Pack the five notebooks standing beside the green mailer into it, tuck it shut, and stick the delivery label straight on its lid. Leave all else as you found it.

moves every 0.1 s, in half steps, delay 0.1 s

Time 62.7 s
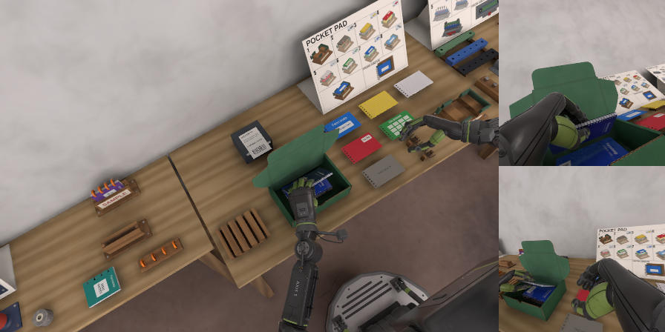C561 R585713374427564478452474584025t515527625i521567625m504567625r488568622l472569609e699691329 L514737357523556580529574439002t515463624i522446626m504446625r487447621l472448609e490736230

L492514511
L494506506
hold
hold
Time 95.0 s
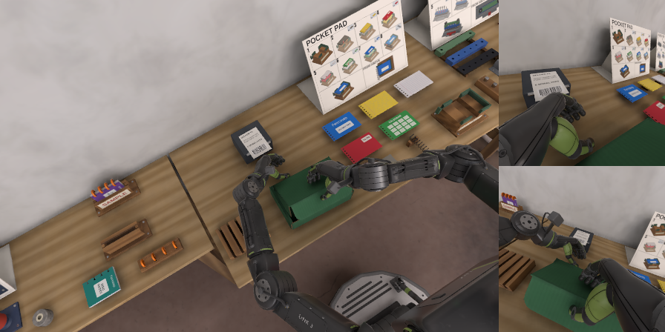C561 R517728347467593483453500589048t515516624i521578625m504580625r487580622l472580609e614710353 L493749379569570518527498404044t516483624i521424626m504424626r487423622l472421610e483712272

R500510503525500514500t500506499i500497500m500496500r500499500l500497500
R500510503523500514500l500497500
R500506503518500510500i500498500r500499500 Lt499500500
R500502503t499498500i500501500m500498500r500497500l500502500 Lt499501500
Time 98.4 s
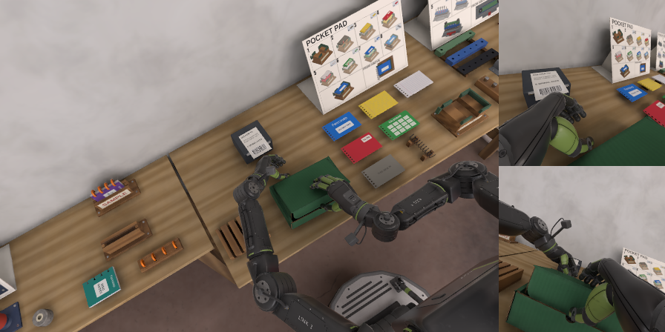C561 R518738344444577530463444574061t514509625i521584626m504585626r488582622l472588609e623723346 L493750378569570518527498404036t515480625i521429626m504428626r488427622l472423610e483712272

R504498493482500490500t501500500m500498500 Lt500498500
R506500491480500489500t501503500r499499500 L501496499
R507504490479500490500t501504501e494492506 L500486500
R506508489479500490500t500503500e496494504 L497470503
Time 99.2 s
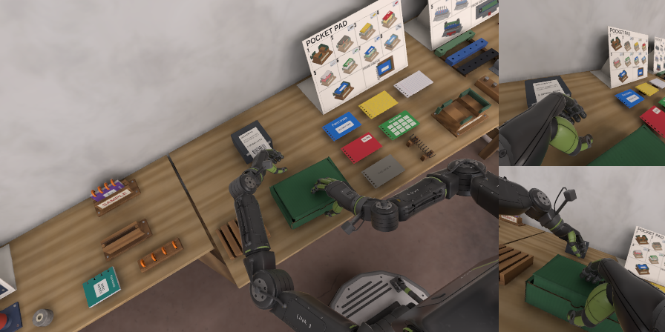C561 R520741340455589507457472586065t515507624i521586625m504587625r487590621l472589609e621721347 L491740380569571517526499403032t515477625i521430626m504429626r488429622l472427610e481707274

R504514496m500500501 L487454499520480537500
R503512497m500501501r500493500 L491472494524476541500
R501506499 L496484493526476542500
Rm500501500 L496486496526478542500
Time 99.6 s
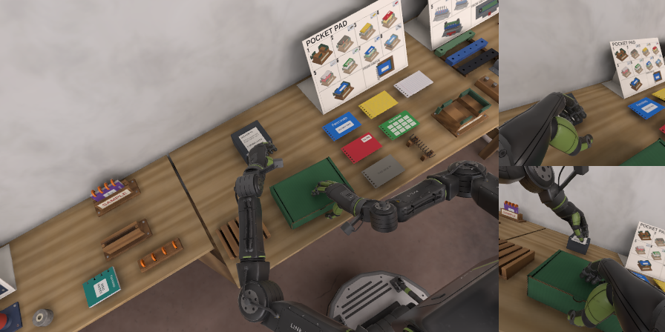C561 R520744340456590505457474586064t515507624i521586625m504586625r488588621l472589609e622723347 L487730380546581536536520409032t515477625i521430626m504429626r488429622l472427610e474705265

R504490499 L494486497526476542500
R508476500 L494488497526476542500
R514454506501496501500r500499500 L494490497524476544500
R524438513504490501500r500503500e521466527 L493494499524474544500
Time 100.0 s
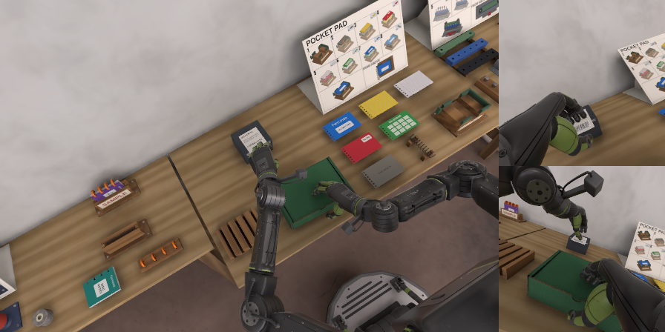C561 R521742339456590505457474586065t515507624i521586625m504587626r488584621l472589609e622722347 L484728381511581557541549423032t515477625i521430626m504429626r488429622l472427610e476713259

R533450530507476501500r500504500e557456537 L489516506520478534500
R536474549511460503500e596452536 L487544518513486524500
R538490561517450503500e613446531 L490552521506494514500
R540494562517448503500e608436525 L493540516
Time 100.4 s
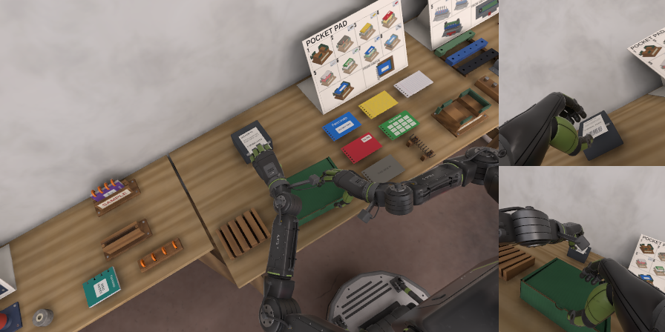C561 R527733346454589502442469576065t515507624i521586625m504587626r488587621l472589609e634714354 L480731383482571568536569438032t515477625i521430626m504429626r488429622l472427610e486726259

R540494559516446504500 L496522507
R538492558516446504500
R528492545513460504500
R517494528507478504500
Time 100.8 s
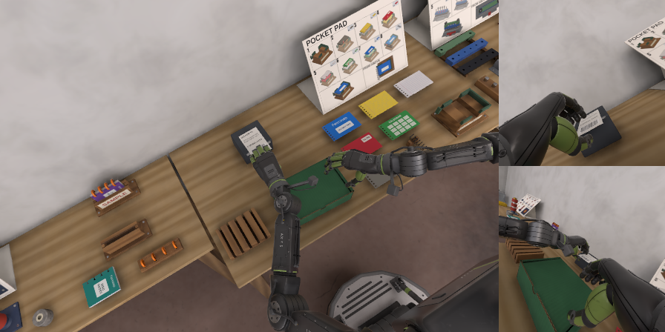C561 R535732359453588494419460542065t515507624i521586625m504587626r488587621l472589609e654698358 L479737385480570569535571439032t515477625i521430626m504429626r488429622l472427610e490728261

R510498516504488501500
R507498510503490500500
R506498506503490500500
R506496508503490500500
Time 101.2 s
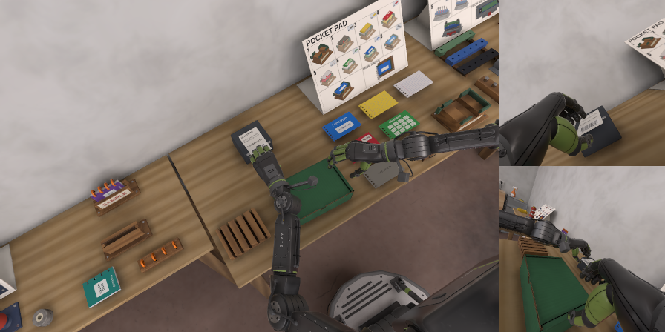C561 R538732364452587491415457530065t515507624i521586625m504587626r488587621l472589609e657689360 L479737385480570569535571439032t515477625i521430626m504429626r488429622l472427610e490728261

R503498506504488501500e489442511
R494500489500484503500
R496502490499484501500
R513496521506492500500e443368503
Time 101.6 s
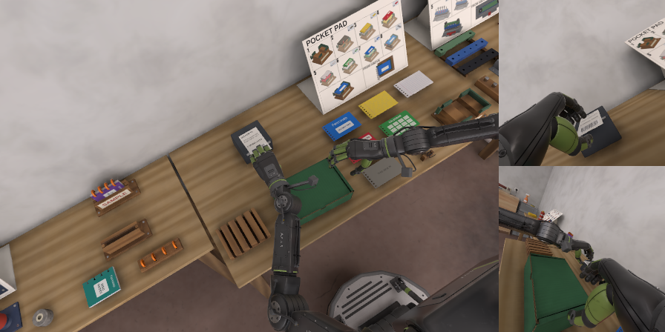C561 R538732364452587488413455521065t515507624i521586625m504587626r488587621l472589609e654677362 L480737385480570569535571439032t515477625i521430626m504429626r488429622l472427610e490728261

R527490549513490501500e441380492
R530490547513478501500e448420490
R524494532508474500500e467470496
R518500521504478499500e487500501
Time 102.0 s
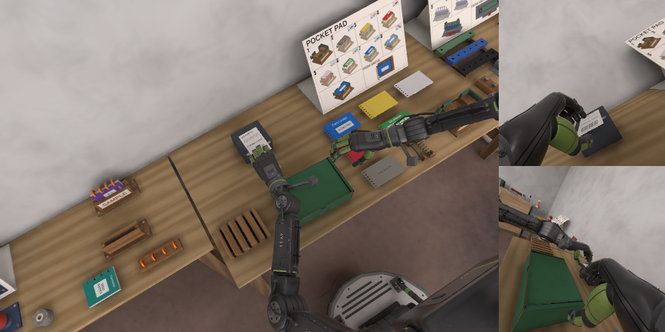C561 R542730372452587489412452507065t515507624i521586625m504587626r488587621l472589609e642653362 L479737385480570569535571439032t515477625i521430626m504429626r488429622l472427610e490728261

R510500510504488499500e494506503
R504500501501496499500
hold
hold
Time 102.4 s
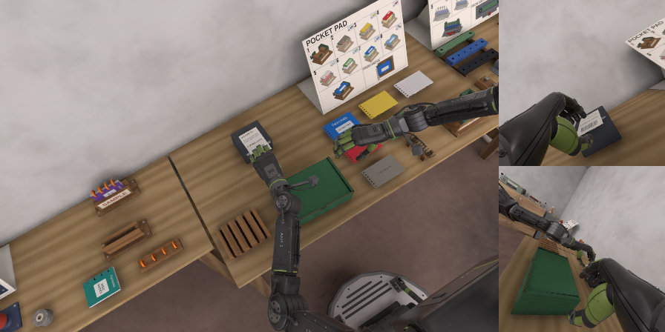C561 R545731375454588486412453497065t515507624i521586625m504587626r488587621l472589609e641653362 L479737385480570569535571439032t515477625i521430626m504429626r488429622l472427610e490728261

hold
hold
R500498497 L499496499
L497496497
hold
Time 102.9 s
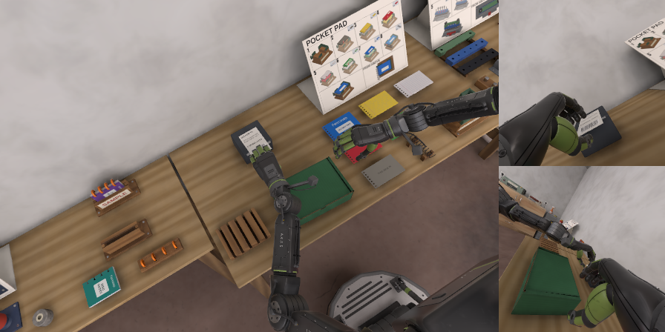C561 R545731375454588486412453497065t515507624i521586625m504587626r488587621l472589609e641653362 L479737385480570569535571439032t515477625i521430626m504429626r488429622l472427610e490728261

R500498497
hold
Rt500503500i500498500m500498500r500497500l500499500
Rt500505500i500495500m500495500r500495500l500496500 L499504504
Rt500505500r500495500l500496500 L494514511
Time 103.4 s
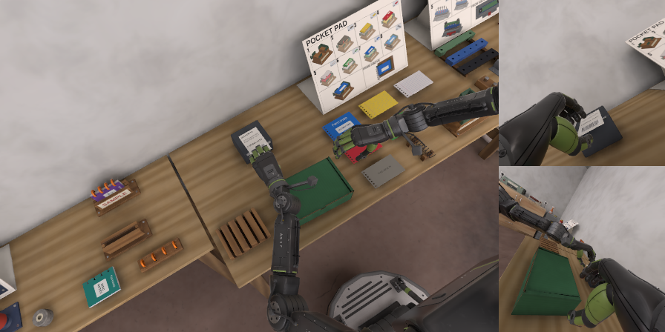C561 R544731375454588486412453497064t515508624i521586625m504587626r488587621l472589609e641653362 L479737385480570569535571439032t515477625i521430626m504429626r488429622l472427610e490728260

Rt500505500i500495500m500495500r500495500l500496500 L493520518
Rt500504500i500495500m500495500r500495500l500496500 L489520523
Rt500504500i500495500m500495500r500495500l500496500 L489514523
Rt500504500i500495500m500494500r500495500l500496500 L490508518
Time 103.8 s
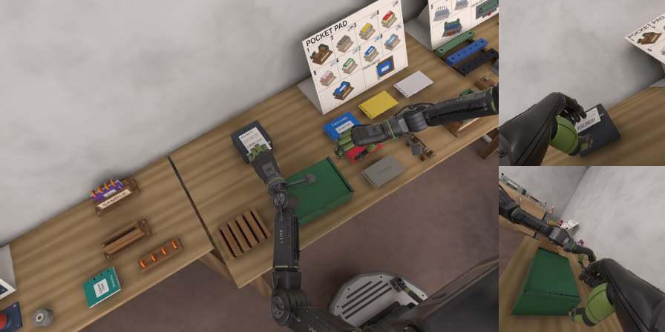C561 R544731375454588486412453497052t515514624i521580625m504580626r488580621l472583609e641653362 L477741389480570569535571439032t515477625i521430626m504429626r488429622l472427610e493729264

Rt500504500i500495500m500494500r500495500l500496500 L490502516
Rt500504500i500495500m500494500r500495500l500496500 L489498517
Rt500504500i500495500m500494500r500495500l500496500 L489498517
Rt500504500i500495500m500494500r500495500l500496500 L490498516
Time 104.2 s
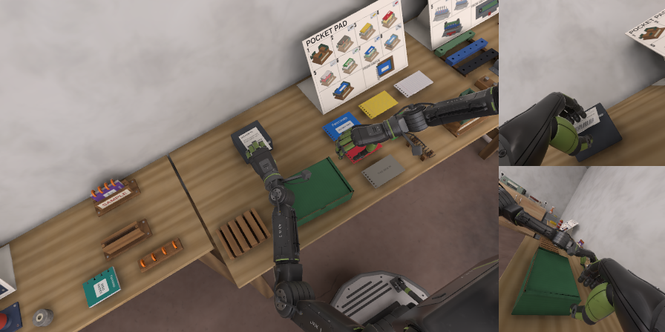C561 R544731375454588486412453497040t515518624i521573625m504573626r488574621l472578609e641653362 L475742394480570569535571439032t515477625i521430626m504429626r488429622l472427610e495727269

Rt500504500i500495500m500494500r500495500l500496500 L494498509
Rt500504500i500495500m500494500r500495500l500496500 L499496501
Rt500504500i500495500m500494500r500495500l500495500
Rt500504500i500495500m500494500r500495500l500495500
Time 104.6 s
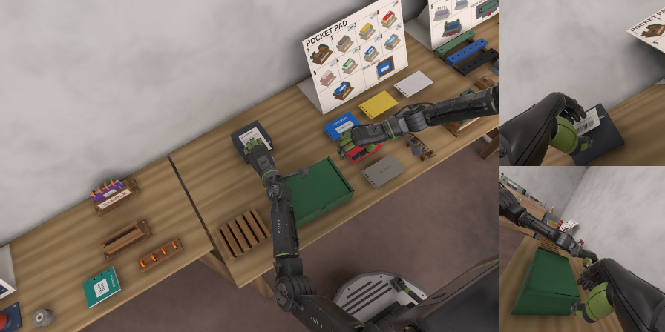C561 R544731375454588486412453497029t515523624i521567625m504566626r488568621l472573609e641653362 L473742397480570569535571439032t515477625i521430626m504429626r488429622l472427610e496726272

Rt500504500i500495500m500494500r500495500l500495500
Rt500505500i500494500m500494500r500495500l500495500 Lt500495500i500506500m500505500r500505500l500504500
Rt500505500i500494500m500494500r500495500l500494500 L500496497
Rt500505500i500494500m500494500r500495500l500494500 L499494496t500495500i500506500m500506500r500505500l500505500
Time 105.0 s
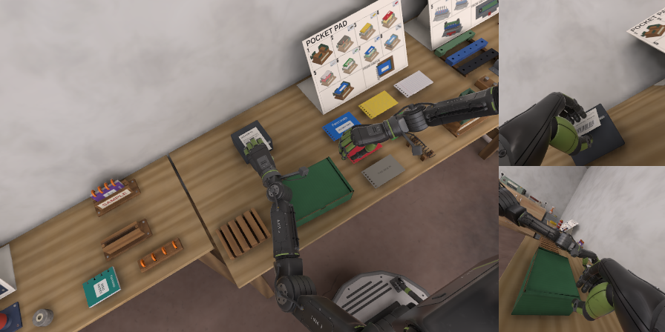C561 R544731375454588486412453497018t515527624i521561626m504558626r488562621l472567609e641653362 L473742397480570569535571439030t515476625i521431626m504430626r488430622l472428610e496726272

Rt500505500i500494500m500494500r500495500l500494500 L499492496t500495500i500506500m500506500r500505500l500505500
Rt500505500i500494500r500495500l500494500 L500492494t500495500i500506500m500506500r500505500l500506500
Rt500505500i500495499r500495500l500494500 L503492494t500495500i500506500m500506500r500505500l500506499
Rt500505500m500499499r500495500l500494500 L503492494t500495500i500506500m500506500r500505500l500506499
